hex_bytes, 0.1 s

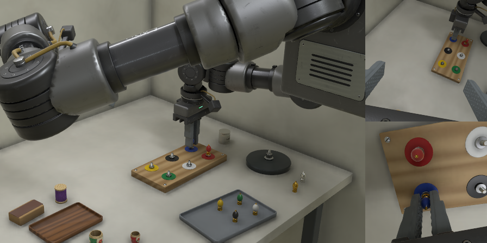R 47 728 1470, 0 100 1, -62 0 -79, 12. L -190 492 1213, 28 61 74, 90 11 -43, 110. Base. Camera 771, 1 42 91, 100 -3 0

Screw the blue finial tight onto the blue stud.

7FF801807805807AA8EF3800800800800800800000800800800
